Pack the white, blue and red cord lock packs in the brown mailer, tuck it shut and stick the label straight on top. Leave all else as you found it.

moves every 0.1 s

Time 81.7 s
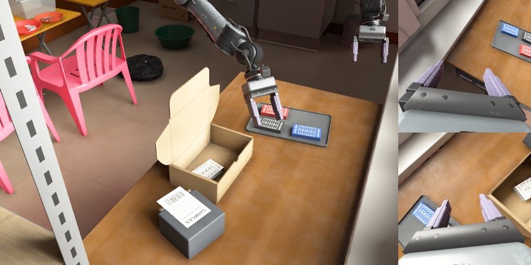C537 R553666484529576441411499455069e492602590 L655656563491574434401500514094e655612688

R536510522500471499500e496495488
R536510522500471499500e499495485
R535511523501471499500e502496481
R535510523501472500500e506496479
R533509522500473500500e509497478
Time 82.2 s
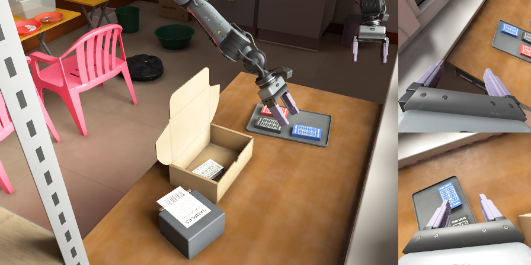C537 R573671496555576465446500416069e492600582 L655656563491574434401500514094e655612688

R530509521500474499500e511497478
R521507516500481499500
R512503509500489500500
R506502505500494500500
R504501502501497500500
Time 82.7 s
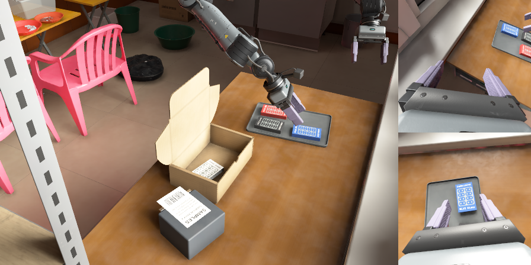C537 R581674502563575480470500405069e496599574 L655656563491575434401500514094e655612688

hold
R500500500500500500500
hold
hold
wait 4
R500500499
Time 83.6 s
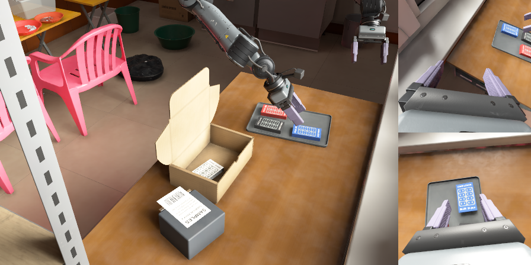C537 R582674502563575480470500405069e496599574 L655656563491574434401500514094e655612688

hold
hold
hold
R503504499
R508509497
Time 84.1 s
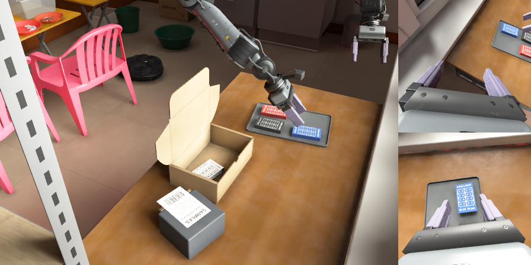C537 R582676501563575480470500405069e497599573 L655656563491574434401500514094e655612688

R513515496e513502491
R516520495500501500500e516502489
R511521495e516503491
R506518497e511501493
R502513499e505499494
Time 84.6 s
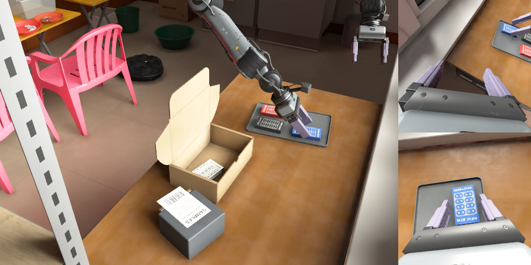C537 R588685499563575480469500405069e505600568 L655656563491575434401500514094e655612688

R500507500e502498496
R500503500e500499498
hold
hold
R499500500500500500472
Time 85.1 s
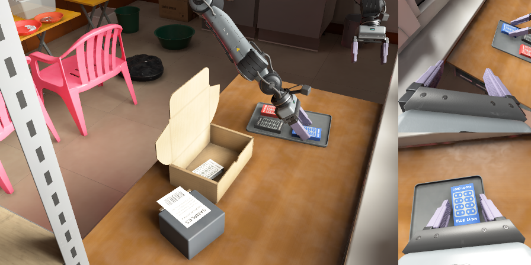C537 R588687499563575480469500405069e505600567 L655656563491574434401500514094e655612688

hold
R500500500
hold
hold
hold
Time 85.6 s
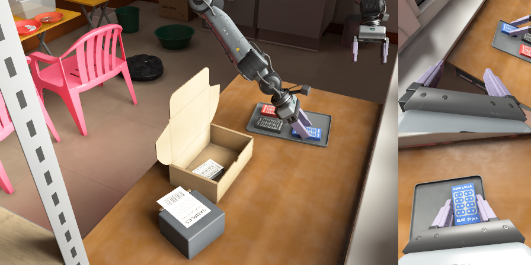C537 R588687499563575480469500405054e505600567 L655656563491574434401500514094e655612688

hold
hold
R500494500
R499487500500501500500
R495481497500504500500
R490478493500507500500
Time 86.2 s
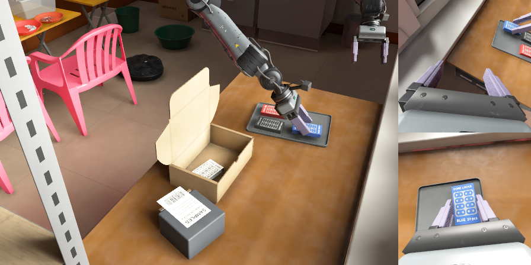C537 R587682499562575478466500406054e502599568 L655656563491574434401500514094e655612688

R485480489500512500500
R480483486500516500500
R478485486500518500500
R477486485500518500500e488500515
R477487485500518500500e491501515
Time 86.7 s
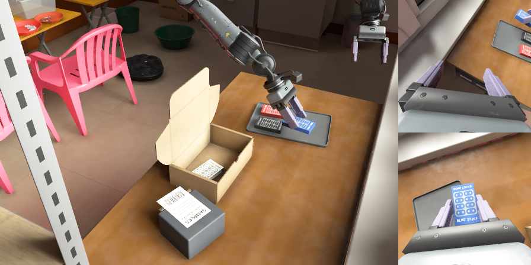C537 R576672492553576461441500419054e493598574 L655656563490574434401500514094e655612688

R477487485499518500500
R477487485499518500500
R476487485500518500500
R476487486500518500500
R476486486500518500500
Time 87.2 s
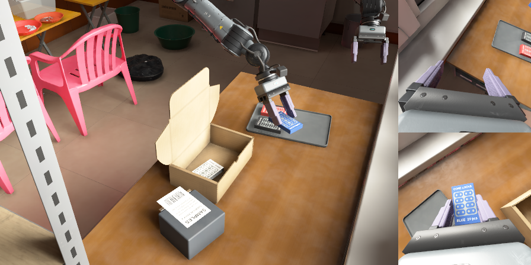C537 R563665484537575446417500444054e489597580 L655656563491574434401500514094e655612688

R477487486500518500500e500503508
R477487486500518500500e502504507
R476488487500518500500e502503505
R475490486500519501500
R475493486500519501500
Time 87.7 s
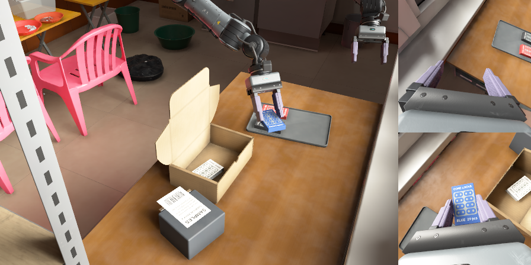C537 R550658477516576437403500476054e490598583 L655656563491574434401500514094e655612688

R475496486500518500500
R474499486499518500500
R473502486499518500500
R473504487500518500500e509504495
R473504486500518501500e511504493
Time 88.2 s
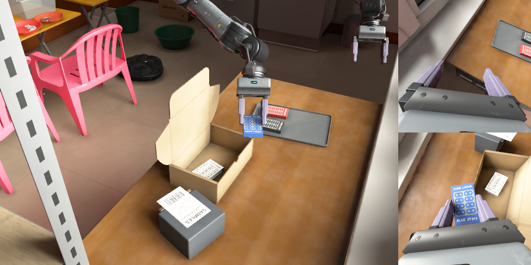C537 R535658469493575435401500511054e493600581 L655656563491574434401500514094e655612688

R474505487500518501500
R474504487500518500500
R473504487500518500500
R473504487500518500500
R474504487500518500500
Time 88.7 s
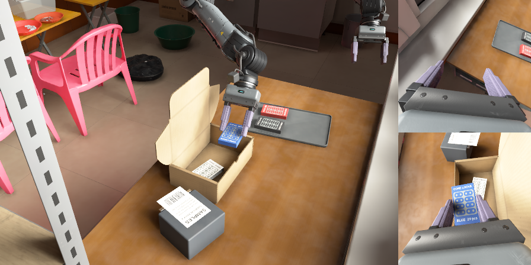C537 R520661462472576441410500544054e498600575 L655656563491574434401500514094e655612688

R474504488500518501500
R475504488500517501500
R477504489500516500500
R484503493500512500500
R491501497500507500500
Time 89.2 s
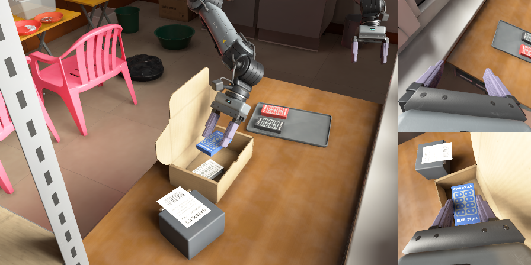C537 R507663456455575452427500569054e504598565 L655656563491574434401500514094e655612688

R496501499500503500500
R498500499
hold
hold
R500500500
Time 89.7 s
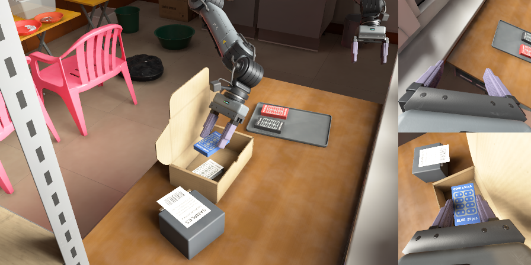C537 R506663456454576454429500571054e505598564 L655656563491574434401500514094e655612688

R500500500500501500500
hold
R500501500
R499505499
R498509498
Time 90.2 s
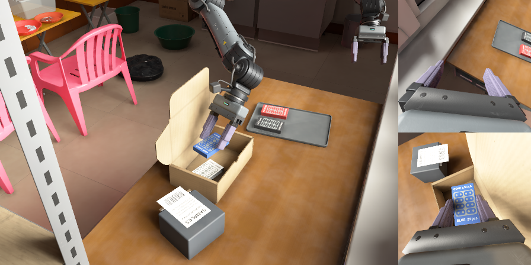C537 R506665456453576454430500571054e506598564 L655656563491575434401500514094e655612688

R496517495
R494526494e516501492
R493529493e520500489
R494529494
R496524496
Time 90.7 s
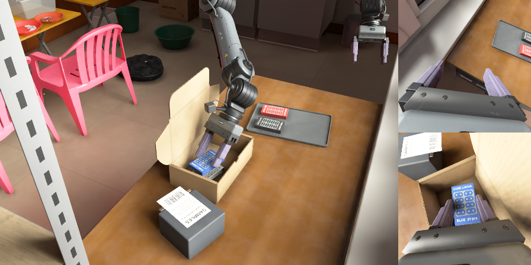C537 R502679452453576454430500571054e514597558 L655656563491574434401500514094e655612688

R499517498
R499511499
R499506500500500500515
R500502500
hold
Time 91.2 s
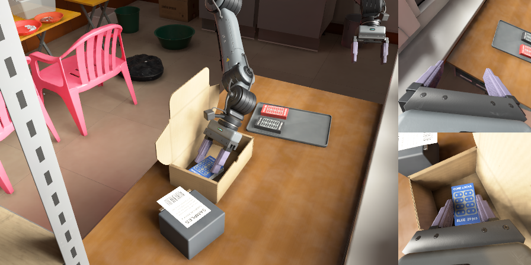C537 R502683452453575454430500571055e519596555 L655656563491574434401500514094e655612688

hold
hold
hold
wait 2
R502494503
R504485507
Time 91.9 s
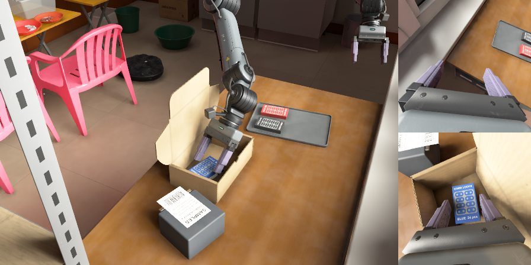C537 R503681453453576454430500571069e518597556 L655656563491574434401500514094e655612688

R507473513500499500500
R511465517500497500500
R520467520500490500500
R528473522500483500500e471505531
R534481524501477500500e474504531
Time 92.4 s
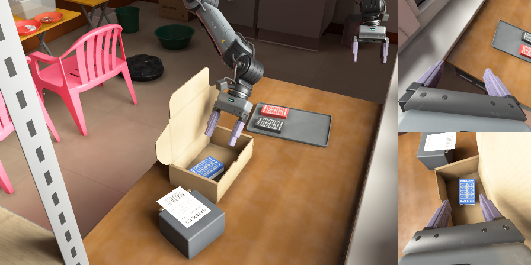C537 R514665463463576446418500557069e501600572 L655656563490574434401500514094e655612688

R537487525501473501500e476501530
R537491526501471501500
R536493528501470500500
R533498532501470499500
R529503535500470499500
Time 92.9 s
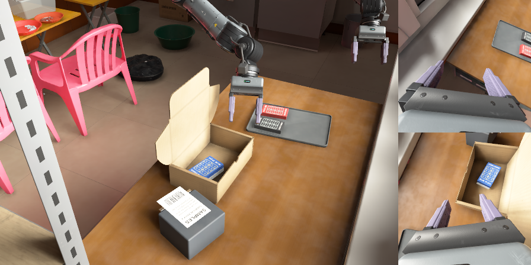C537 R533661479495576435400499506069e488599587 L655656563490574434401500514094e655612688

R526508539500470500500e475488520
R524510542501470500500e476485517
R523511543501470500500e477483511
R522512543501470500500e478481506
R522512544501470499500e481482502
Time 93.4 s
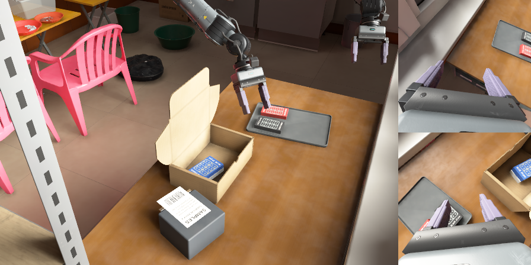C537 R546667502530577443413498452069e475590595 L655656563491575434401500514094e655612688

R521512545501470499500e484483499
R521512546501470500500e488485496
R520511545501470500500e491487492
R519511544501471500500e494490490
R517511541501474500500e497494490
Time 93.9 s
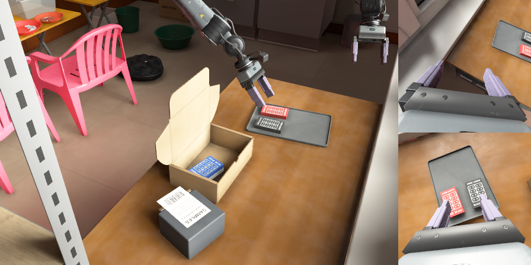C537 R558673526554578468451499413069e469583592 L655656563491574434401500514094e655612688

R512507530501481500500e499497492
R507504517501488500500
R503502508501494500500
R501501504501497500500
R501501502
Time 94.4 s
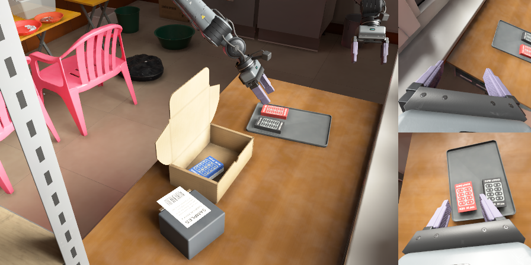C537 R561674534559578479466500406069e469582590 L655656563491574434401500514094e655612688

hold
hold
hold
R503504499
R507509497
R513516496500499500500
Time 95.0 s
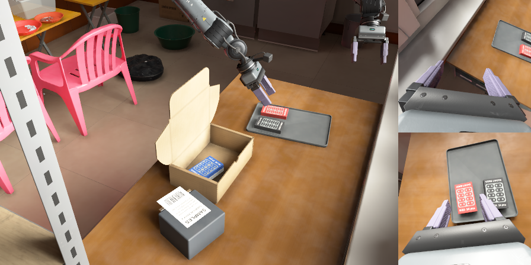C537 R562676533559578479466500406069e471584589 L655656563491574434401500514094e655612688

R515521495
R512521496
R507518498
R502512499
R500507500500499500500
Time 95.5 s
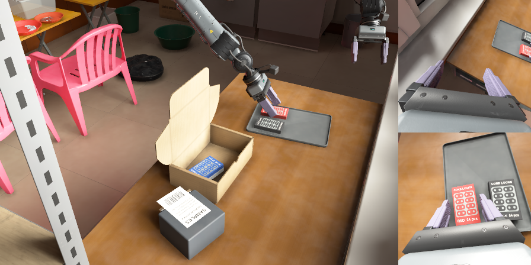C537 R567686531559578480467500406069e478592588 L655656563491575434401500514094e655612688

R499503500
R500501500
hold
R500500500500500500472
hold
hold
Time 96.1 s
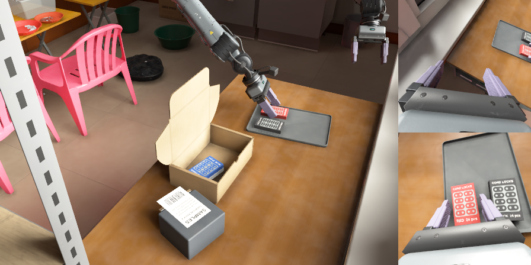C537 R567687531559578480468500405069e479592588 L655656563491574434401500514094e655612688

hold
hold
hold
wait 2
R500494500
R500488499500501500500
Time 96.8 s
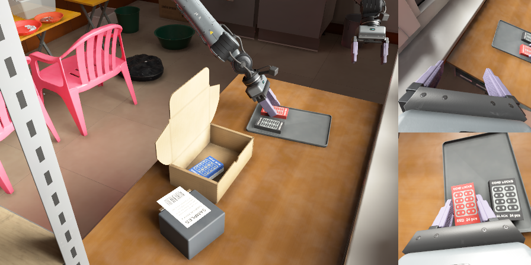C537 R567686531559578480468500405054e478591588 L655656563491575434401500514094e655612688

R498481494500504500500
R495478488500508500500e491492505
R492480481500512500500e493495507
R490484476500515500500
R488485473500517500500
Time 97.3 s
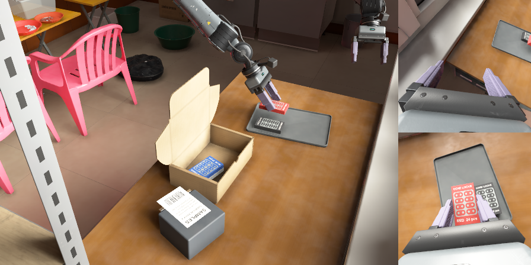C537 R564676523555578470452500412054e475588589 L655656563491575434401500514094e655612688

R488486472499518500500
R488487473499518500500
R488486473500518500500
R487486472500518500500
R487486471500518500500e507507503
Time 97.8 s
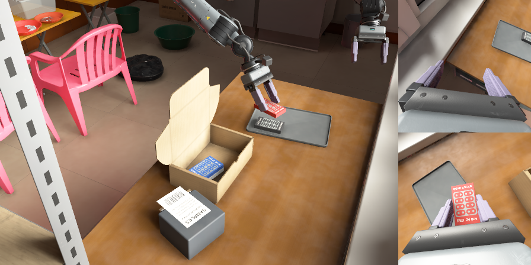C537 R557668508542578453425500434054e475589591 L655656563491574434401500514094e655612688

R488486473500518500500
R488487474500518500500
R487487474500518500500
R486486473500519500500
R486487474500518501500
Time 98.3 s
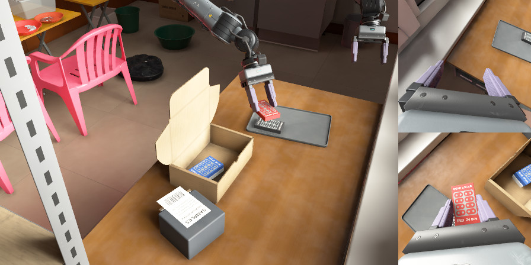C537 R549661494523578442407501464054e479593590 L655656563491574434401500514094e655612688

R485490475500518501500e513510495
R482493476500518500500e514510496
R480497477500518500500e513508495
R478500478499518500500e512506493
R477503479499518501500e511505492
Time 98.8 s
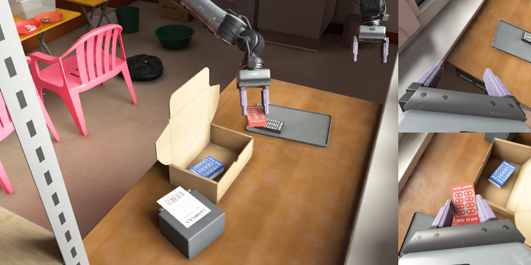C537 R539658481502578437400501497054e486598587 L655656563491574434401500514094e655612688

R475504480500518501500e511505490
R475503480500518500500
R475503480500518500500
R475504480500518500500
R475505481500518500500
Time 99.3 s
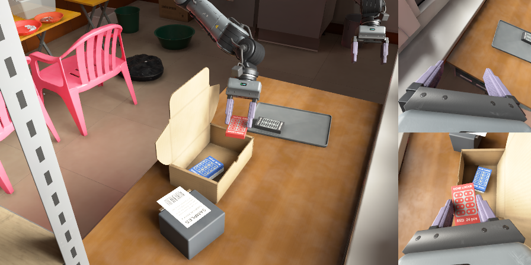C537 R525660470481578441405500531054e493600580 L655656563491574434401500514094e655612688

R475505481500518501500
R475504481500518501500
R476503481500518500500
R477504482500517500500
R479504484500516500500
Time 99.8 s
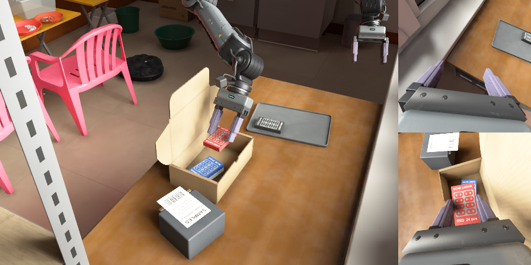C537 R511663459462578451421500561054e500599569 L655656563491574434401500514094e655612688

R485502489500511500500
R491500494500506500500
R495501498500503501500
R498501499500502501500
hold
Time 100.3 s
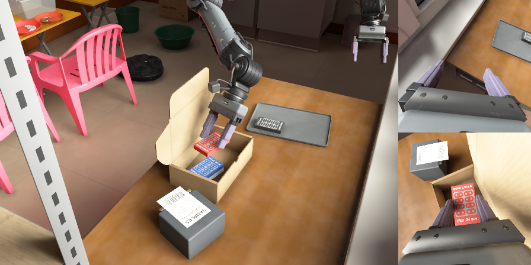C537 R506664456455578456429499571054e504597564 L655656563491575434401500514094e655612688

hold
hold
hold
hold
R498505498
R496512496
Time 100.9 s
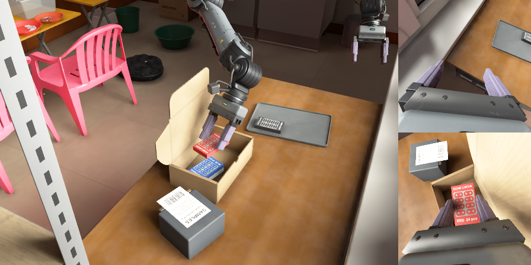C537 R506664456455578456430499571054e504597563 L655656563491574434401500514094e655612688

R494522493e513501493
R492529491e519500489
R494528494e518498488
R496522496
R498515498
